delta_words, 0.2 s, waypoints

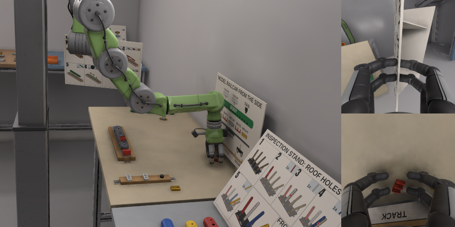R 244 678 1411, 14 99 1, -6 0 100, 34, tips 18 -25 130, 18 25 131, -18 25 131, -18 -25 131. L -357 353 2043, -1 94 34, -4 -34 94, 0, tips 16 6 130, 18 -9 129, -18 -9 129, -18 6 129. Base. Camera 681, 3 33 94, 100 -9 0

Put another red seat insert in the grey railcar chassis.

R down 4 away 1 tipaway 0 close 1t500501500i500499500m500499500r500500500 L up 1 tipaway 0t502480481i501525485m501524485r501472463 B500500500
